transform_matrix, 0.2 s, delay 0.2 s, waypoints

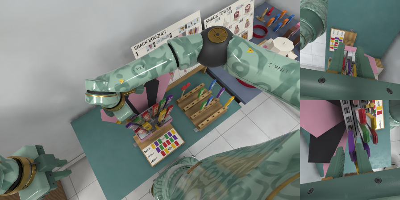R 430 75 357, 1 -16 -99, -100 0 -1, 22. L 358 313 437, 1 -18 -98, 100 -1 1, 22. Base. Camera 190 105 905, 38 -21 -90, -58 -82 -5
right matrix: 0.002 -1.000 0.009 0.430 -0.987 -0.003 -0.162 0.075 0.162 -0.009 -0.987 0.357; gripper: 0.022
left matrix: 0.012 1.000 0.012 0.358 0.983 -0.010 -0.183 0.313 -0.183 0.014 -0.983 0.437; gripper: 0.022
base: 0.000 0.000 0.000

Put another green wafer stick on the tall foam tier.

right matrix: -0.007 -1.000 0.006 0.430 -0.988 0.006 -0.154 0.076 0.154 -0.007 -0.988 0.371
left matrix: 0.002 1.000 0.008 0.359 0.982 -0.001 -0.190 0.312 -0.189 0.008 -0.982 0.437
